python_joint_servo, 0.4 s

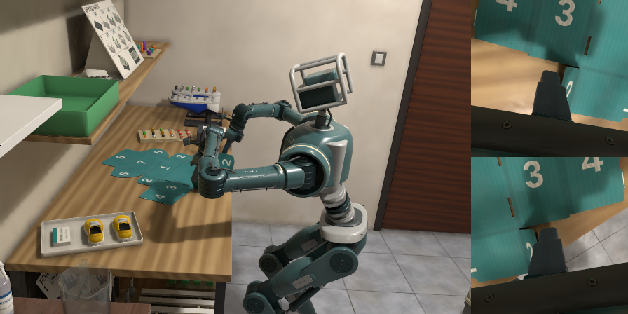R joints 88 54 -79 123 75 -93 72, 443 -208 870, 34 -4 -94, -10 -100 1, 0. L joints 87 38 -78 114 73 -94 69, 466 121 871, 34 -1 -94, -8 -100 -2, 0. Torso joints 245. Base. Camera -78 1632 1630, 23 -90 -38, -96 -28 7
right.servo_j([1.543, 0.946, -1.382, 2.144, 1.307, -1.627, 1.262])
right.gripper.move(0.000)
left.servo_j([1.519, 0.667, -1.362, 1.996, 1.271, -1.644, 1.202])
left.gripper.move(0.000)
torso.move(0.245)
base.move(0.000, 0.000, 0.000)

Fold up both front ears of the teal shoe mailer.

right.servo_j([1.560, 0.753, -1.421, 2.090, 1.293, -1.637, 1.394])
left.servo_j([1.518, 0.486, -1.381, 1.931, 1.249, -1.658, 1.308])
torso.move(0.243)
